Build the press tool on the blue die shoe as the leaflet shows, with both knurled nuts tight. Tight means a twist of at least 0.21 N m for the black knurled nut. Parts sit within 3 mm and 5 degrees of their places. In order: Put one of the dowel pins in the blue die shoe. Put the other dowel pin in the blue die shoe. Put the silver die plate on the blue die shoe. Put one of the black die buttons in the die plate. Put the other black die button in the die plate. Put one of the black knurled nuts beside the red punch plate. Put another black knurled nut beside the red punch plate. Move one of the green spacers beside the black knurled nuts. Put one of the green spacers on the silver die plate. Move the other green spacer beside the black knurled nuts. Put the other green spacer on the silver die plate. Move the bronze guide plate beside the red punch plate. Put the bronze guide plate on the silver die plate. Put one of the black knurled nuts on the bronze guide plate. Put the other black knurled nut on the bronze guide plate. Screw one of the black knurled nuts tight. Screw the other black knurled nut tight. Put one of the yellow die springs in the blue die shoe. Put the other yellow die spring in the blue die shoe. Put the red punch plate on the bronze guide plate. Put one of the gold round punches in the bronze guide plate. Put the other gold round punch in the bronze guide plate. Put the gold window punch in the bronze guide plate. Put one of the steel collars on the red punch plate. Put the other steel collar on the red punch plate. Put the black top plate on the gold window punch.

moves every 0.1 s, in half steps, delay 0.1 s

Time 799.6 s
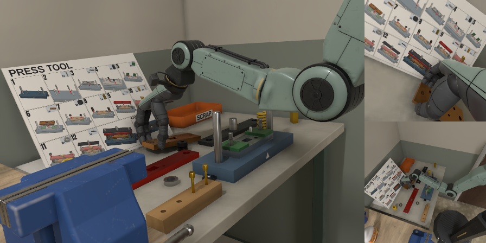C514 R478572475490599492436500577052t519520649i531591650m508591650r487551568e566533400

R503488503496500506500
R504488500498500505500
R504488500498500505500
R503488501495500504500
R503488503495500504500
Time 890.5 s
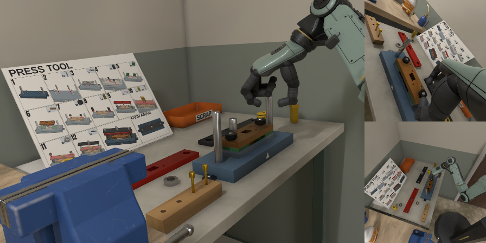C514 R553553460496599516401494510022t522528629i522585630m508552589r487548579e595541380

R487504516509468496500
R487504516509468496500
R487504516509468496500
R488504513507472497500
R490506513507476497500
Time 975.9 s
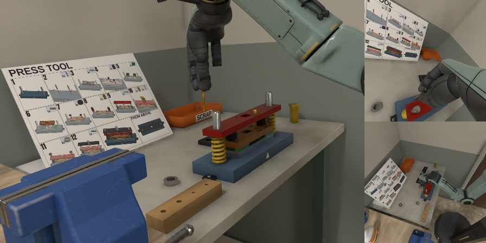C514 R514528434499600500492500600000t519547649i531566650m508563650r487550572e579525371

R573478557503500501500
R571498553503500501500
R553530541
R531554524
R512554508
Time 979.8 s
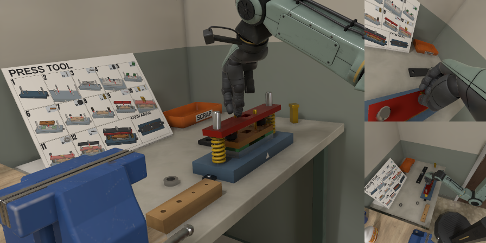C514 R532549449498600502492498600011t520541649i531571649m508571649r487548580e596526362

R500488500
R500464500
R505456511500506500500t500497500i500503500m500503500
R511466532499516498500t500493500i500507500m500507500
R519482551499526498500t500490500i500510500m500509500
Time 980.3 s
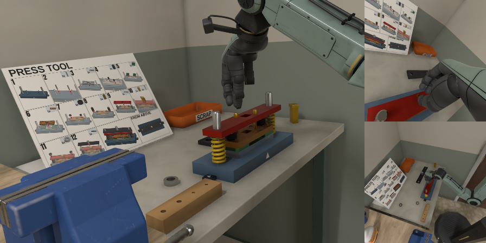C514 R532543450498600503494497600014t520539649i531573650m508573650r487548580e594526364

R524496564499532498500m500507500
R527504571497534499500
R527506571500536500500
R527506571500536500500
R529506570499536498500
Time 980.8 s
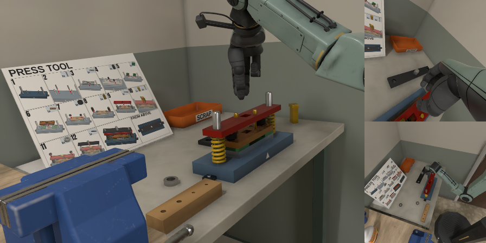C514 R539541467499600501523499597034t519530648i531583650m509582650r487548580e584525377

R530506568501536497500
R531508565501536497500
R535508564502536499500
R540506561502536499500
R543506558499534498500
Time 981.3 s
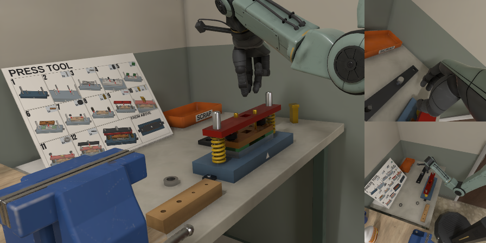C514 R547543486500600501555500583034t519530648i531583650m509583650r487548580e577520391

R545506557499534498500
R548506554502536499500
R551506550502536499500
R554506547502536499500
R558506546502536499500
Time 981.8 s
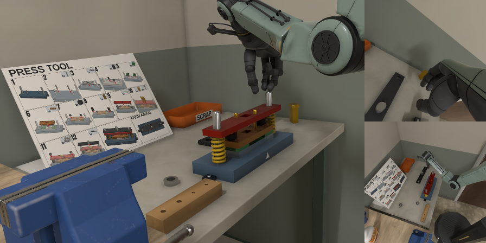C514 R560545501500600500580500560034t519530648i531583650m509583650r487548580e575514406

R559506545502534499500
R561506544500534500500
R562506541500536500500
R564506541502536499500
R562506540502532499500
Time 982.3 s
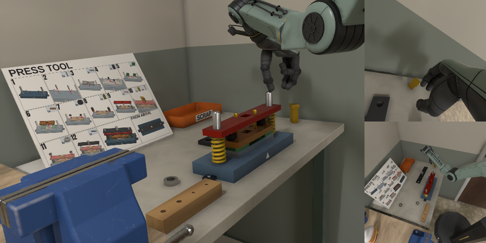C514 R576547514500600500596500530034t519530648i531583650m509583650r487548580e576505420

R554504536500530500500
R541510526500524500500
R524520516502514499500
R511522506
R503512503502502499500
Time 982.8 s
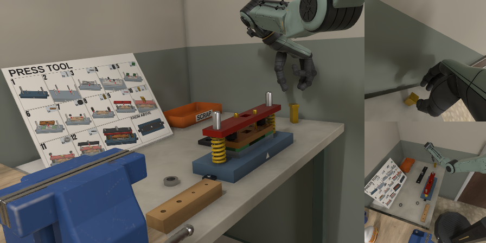C514 R589551522500600500600500505034t519530648i531583650m509583650r487548580e579496432

hold
R500500500500500500500
hold
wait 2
R499520498
R499540498
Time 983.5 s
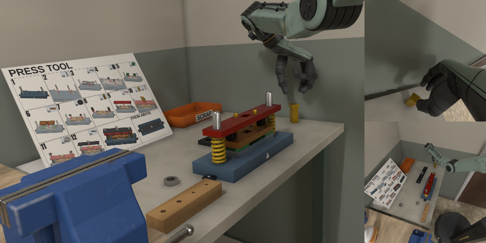C514 R590553522500600501600499504034t519530648i531583650m509583650r487548580e579495433

R499546498
R500538500500500500500
R500530500
R500520500
R500510500
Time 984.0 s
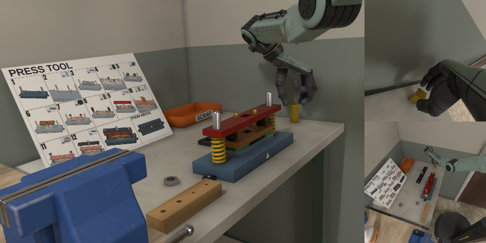C514 R589563522501600500600499504034t519530648i531583650m509583650r487548580e579494434

hold
hold
Rt500502500i500497500m500498500
Rt500506500i500493500m500495500
Rt500505500
Rt500504500i500493499m500495500
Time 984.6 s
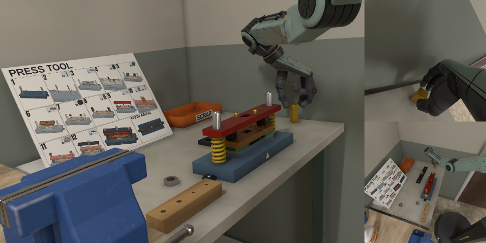C514 R589564522500600500600499504029t520532649i531580650m509580650r487548580e579494434

Rt500504500i500493499m500495500
Ri500499500m500495500
Rt500499500m500498500
Rt501507498i499496499m499497499r500500499
Rt501515496i498491497m499494497r500500496
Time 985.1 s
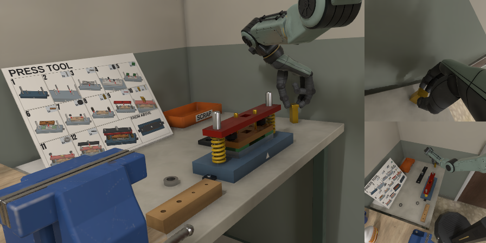C514 R590564522501600500600499504021t520534649i531575650m508575650r487548580e579494434

Rt502521494i498489497m499491496
Rr500500496
Rt502520494i499489497m500490496r500500497
R499490498r500500497
R500478500r500501497
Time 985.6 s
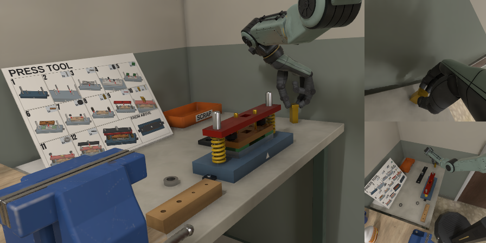C514 R589564522501600500600499504018t520536648i531574650m508574650r487548574e579494434

R501462502r500501497
R500452500
R500452500r500501497
R500458500
R500474500
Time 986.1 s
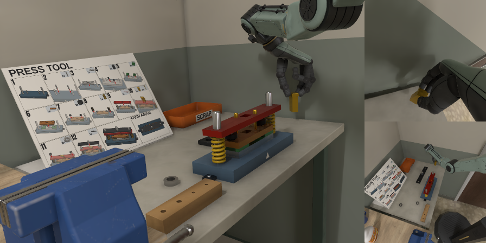C514 R589554522500600501600500504018t519536649i531573650m509574650r487550570e579495433

Rr500501498
hold
hold
R493480494500492500500
R482466488500484500500
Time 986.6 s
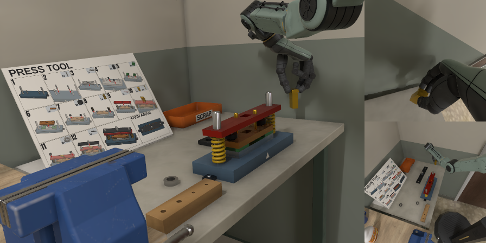C514 R589550522501600500600499507018t519536649i531573650m509574650r487551567e579496432

R470470480500476500500
R463482472497468499500
R457488470497462499500
R458488472500462500500
R458486472500462500500
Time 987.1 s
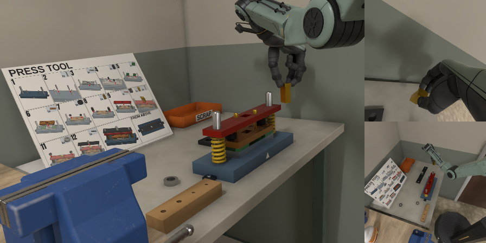C514 R580545516501600500594499533018t519536649i531573650m509574650r487551567e578504423

R460486471500462500500
R457488470498462501500
R457488470498462501500
R460486471501462502500
R462486470501464502500
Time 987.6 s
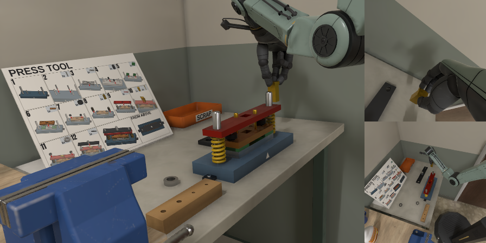C514 R568542508501600500576499565018t519536649i531573650m509574650r487551567e577512410

R463486468498464501500
R462486466498462501500
R464488465498462501500
R468488464498462501500
R470486463499462503500
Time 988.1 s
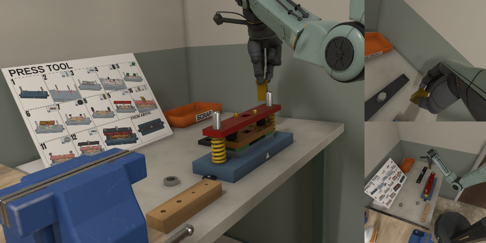C514 R558539498501600499548500588018t519536649i531573650m509574650r487551567e579517400

R471486462499462503500
R473486461498464501500
R473486461498464501500
R475486460499462503500
R476486458499462503500
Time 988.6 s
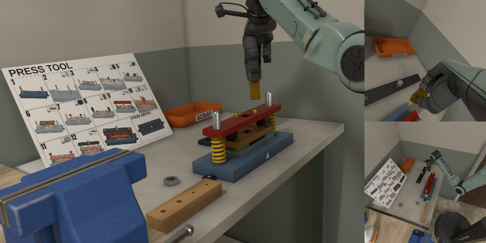C514 R550535488501600499514501599018t519536649i531573650m509574650r487551567e582521392

R479486454498462501500
R481486454498462501500
R483486453496464502500
R483486453496464502500
R485488452497462503500
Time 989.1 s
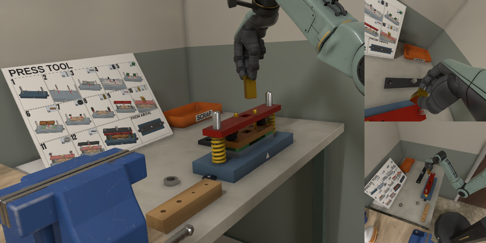C514 R545531475501600498478502597018t519536649i531573650m509574650r487551567e586523385

R487488451497462503500
R487486451498462501500
R485486452498462501500
R483486453497462503500
R485490452496464502500
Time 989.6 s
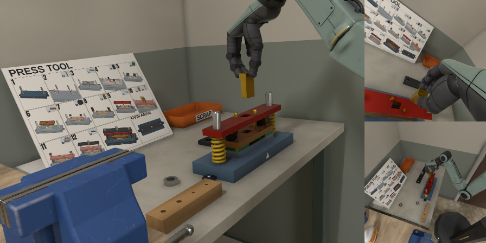C514 R541528461501600498444502583018t519536649i531573650m509574650r487551567e588524380

R487508458496468502500
R489526463496472502500
R495536478496484502500
R499536492498494501500
R500524500
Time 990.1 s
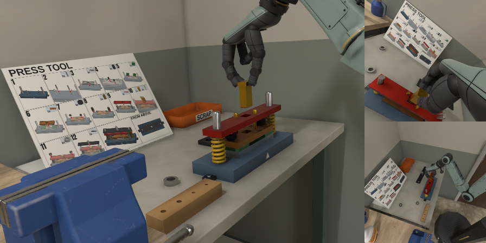C514 R538533452500600496426503567018t519536649i531573650m509574650r487551567e591525375

R500510500
hold
hold
hold
R500502500501500502500
R498506501
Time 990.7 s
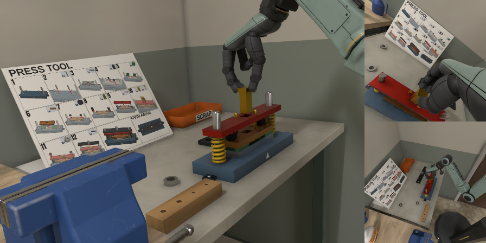C514 R538536452500600496426503567018t519536649i531573650m509574650r487551567e592526372

hold
hold
hold
R500502500
R500508500503502501500
R500510500
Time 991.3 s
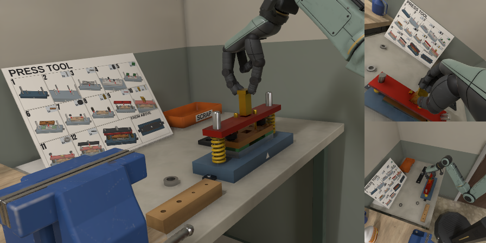C514 R538537452499600497426502567018t519536649i531573650m509574650r487551567e592526372

R502508499500500500500t503520494r500501500
hold
R500500500
hold
hold
R500510500
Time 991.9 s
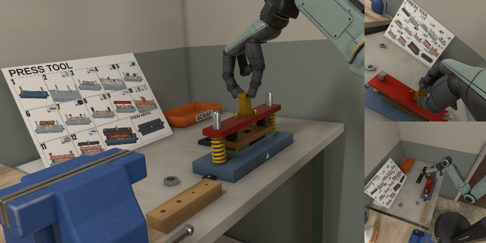C514 R538539452499600497426501567018t520536649i531573650m509574650r487552567e593526370

R500524500
R500530500
R500528500
R500522500
R500516500
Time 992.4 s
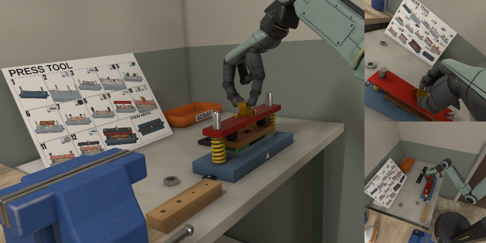C514 R538545452499600497426502567018t520536649i531573650m509574650r487552567e594526367

R500512500
R500508500
hold
hold
hold
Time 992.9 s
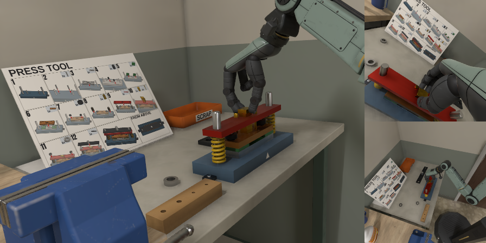C514 R538549452499600497426501567018t520536649i531573650m509574650r487552567e595526366

hold
R500502500
hold
R500502500
hold
hold
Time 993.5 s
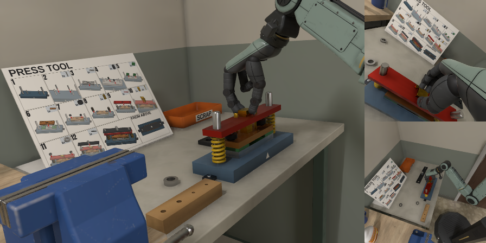C514 R538549452499600497426501567018t520536649i531573650m509574650r487552567e595526365

hold
Rt501510497i499495498m499495498
Rt500499500i500499500m500499500
Ri500501500m500501500
R500500500
Rt500499500i500502500m500502500
Ri500502500m500502500
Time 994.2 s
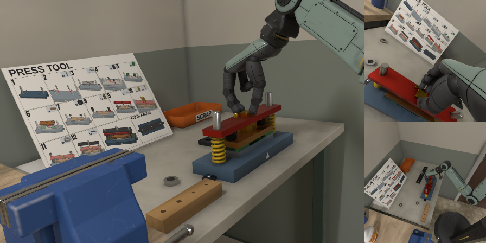C514 R538549452499600497426501567021t520534649i531574650m509575650r487552567e595526365

Rt500495500i500505500m500505500r500500501
Rt500494500i500507500m500506500r500498505
Rt500496500r500499506
Rt500500499r500499506
R500492500t500502500i499501500r500499506
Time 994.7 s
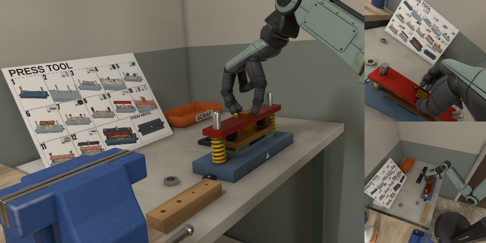C514 R538549452499600497426501567034t519529649i531582650m509581650r487550572e595526365

R500480500r500499505
R500474500r500498504
R500476500r500499503
R500484500
hold
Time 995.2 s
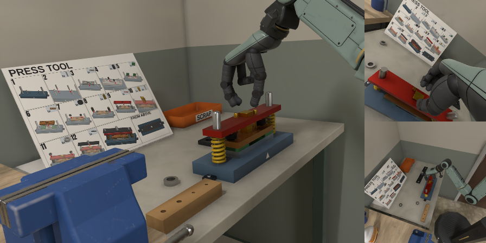C514 R538544452499600497426501567032t520531649i530582650m509582650r487548579e594526367

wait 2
Rt500499500i500502500m499499500
Rt500490502i499512502m499490493
Rt499475502i496527502m498477474
Rt500465500i494532500m499472452
Rt501472498i492525497m501484453
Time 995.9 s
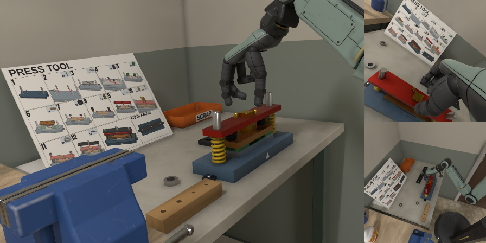C514 R538544452499600497426501567056t519507651i527609653m506557621r487548580e594526368

Rt501480497i493517496m501497472
Rm501500488
Rm500499495
Rm500499497
hold
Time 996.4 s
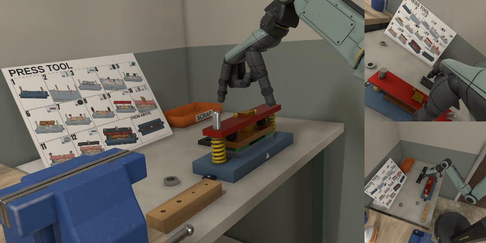C514 R538544452499600497426501567082t520488648i520625648m508552590r487548580e594526368

hold
R497474497
R488454492t500506501i500494502
R462460475503498501500t500509501i500490502
R435478457503496501500t499511501i499488501
R422496448502494499500t499510500i499489500
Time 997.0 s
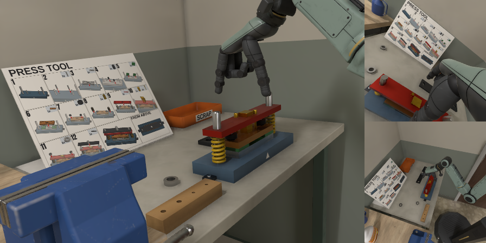C514 R534537450499600498426500567074t520493649i520619650m508552590r487548580e592526370

R419510445503494501500t500511500i500490500
R419518445t500511500i500490500
R419518445502496504500t500509497i500490494
R419516445502494504500t500510490i500490488
R419520445503494503500t502510484i502491484
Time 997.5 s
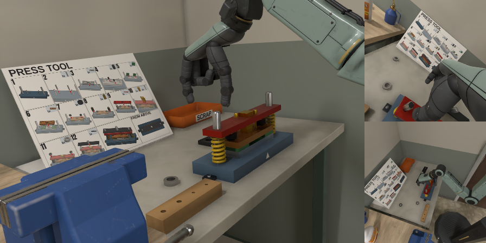C514 R512539435499600500423499564047t520510648i519600649m508552590r487548580e591526367

R423534449t502507486i503492486
R432552455501496502500t501506489i502491492
R452572468501496502500t501507495i501496497
R473586481i500497499
R490588491t500503499i500498500
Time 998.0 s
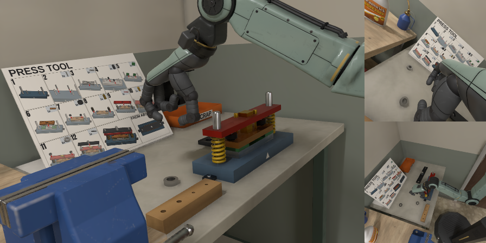C514 R493551422499600502420498561026t522524629i522586630m508552590r487548580e589526366

R497580499
R501562502t500501499
R503542501i500499500
R503522501t501503500i501496499m500500498r500500498
R503510501t500500501i500499500m500500499r499500500
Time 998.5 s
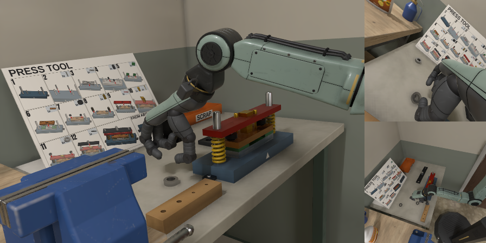C514 R491570421498600502420497560021t522527628i523584630m508552590r487548580e593526363

Rt500501500i500501500m500500501r500500501
Rm500500501r500500501
hold
hold
R500520500
R500540500500498500500
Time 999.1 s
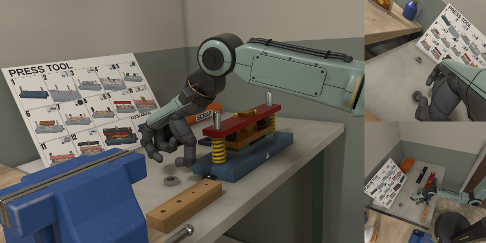C514 R491571421498600502420497560020t522529628i523584630m508552590r486548580e594526363

R500544500
R498536501
R500528500
R500520500
R500510500
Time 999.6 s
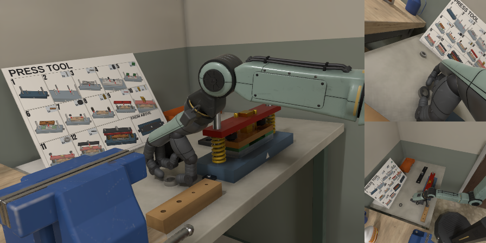C514 R491581421498600502420497560020t522529628i523584630m508552590r486548580e594526363

R500502500
Rt500501501i500499501
Rt500504501i500495501
hold
Rt500504500i501495500
Ri501495500
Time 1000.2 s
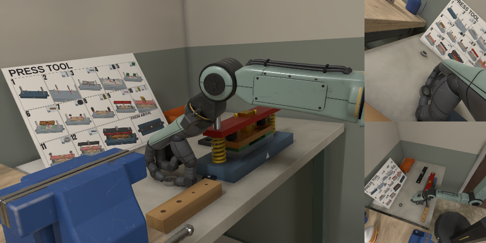C514 R491582421498600502420497560015t522532629i523580631m508552590r486548580e594526363

Rt500498500i500499500
Rt500500499i500498499m500500499r500500499
Rt500503499i500496498m500500496r500500496
Rt501505499i501495498
Rt501504499m500500496r500500496
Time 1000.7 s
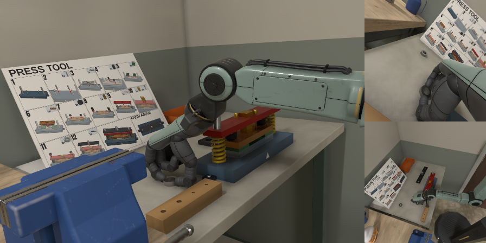C514 R491582421498600502420497560013t522532628i523578630m508552588r486548578e594526363

Rt501505498i501494498m500500496r500500497
Rm500500496r500500497
Rm500500496r500501497
Rt500504499i501493498m500500496r500501497
hold
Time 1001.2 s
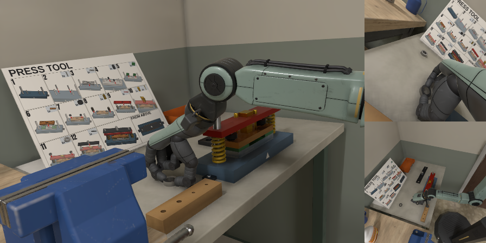C514 R491582421498600502420497560012t523534628i523578630m508552581r486549573e594526363

R500494500m500500497r500501497
R500488500
R500482500m500501498r500501497
R500474500
R500458500
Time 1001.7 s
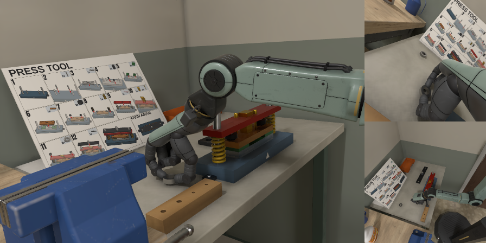C514 R491580421498600502420497560012t523534629i523577631m508553577r486550569e594526363

R498438501
R498418501
R500404500
R503398501
R504398505
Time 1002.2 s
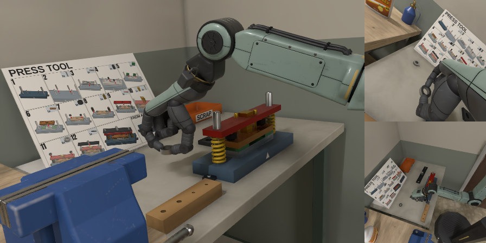C514 R491558421497600503420496560012t523534629i523577631m508553576r486551567e591526365

R520406518
R540418533497502499500
R562448550
R575478562499502498500
R581496566
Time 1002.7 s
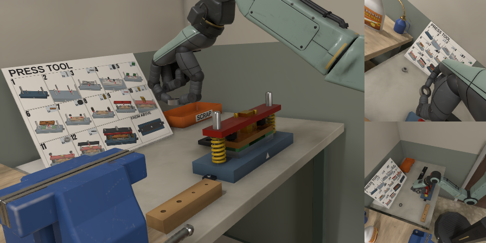C514 R499539428497600502420496560012t523534629i523577631m508553576r486551567e588526368

R581502566500502500500
R581504566
R580504564501504497500
R580506564
R580506564
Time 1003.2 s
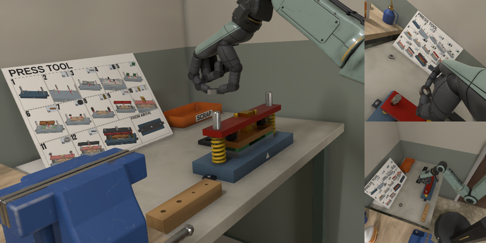C514 R521539446497600502421496562012t523534629i523577631m508553576r486551567e592526369

R581504566502502499500
R579504567502504499500
R579504565499504498500
R578504563
R574504558501502497500
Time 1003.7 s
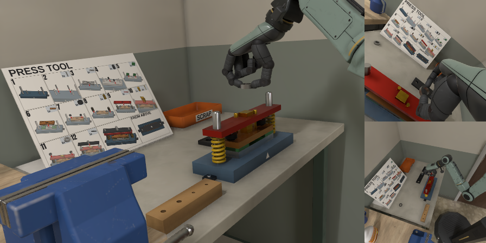C514 R543540464497600502423496563012t523534629i523577631m508553576r486551567e593525375

R564508550
R542516533
R519522516
R507516506502502499500
R501508502
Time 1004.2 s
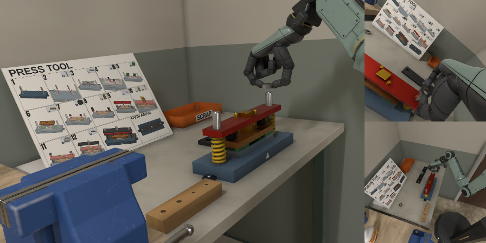C514 R558544476497600502423497564012t523534629i523577631m508553576r486551567e594524382

R500502500
hold
hold
R500506500
R500512500499500498500
